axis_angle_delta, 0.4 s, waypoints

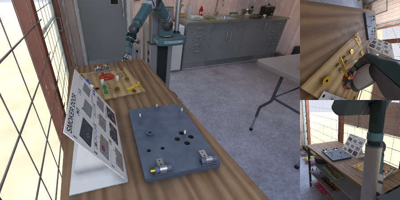R 493 -542 104, -22 -54 -81, 97 -8 -21, 3, tips 16 34 124, 16 59 125, 7 45 63. Base. Camera 1808 -794 581, -80 29 -53, 33 94 1

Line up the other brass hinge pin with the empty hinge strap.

position: 0.0 0.0 0.0; rotation: -0.07 0.54 0.84 0.1; gripper: 0.0; thumb: 0.1 1.6 -0.6; index: 0.3 -1.7 -0.6; middle: 0.0 0.0 0.0
base: 1.4 0.0 0.0
